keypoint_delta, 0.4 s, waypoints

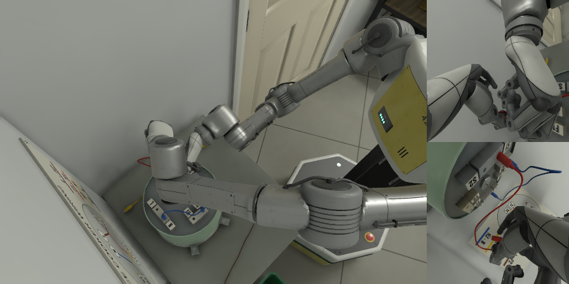R -185 813 339, -100 5 -7, 7 10 -99, 14, tips 16 29 122, 18 72 124, 6 47 80, -11 44 71. L -185 800 380, -44 90 1, -2 1 -100, 38, tips 13 -14 128, 16 -89 129, 6 -47 80, -11 -44 71. Base. Camera 1820, -2 90 45, 100 2 0

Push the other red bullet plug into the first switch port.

R501500500500501492499499506t501505500i500495500m500500500r500500500 L500500500500500495500500504t500500500i500500499m501500500r500500500 B500500500
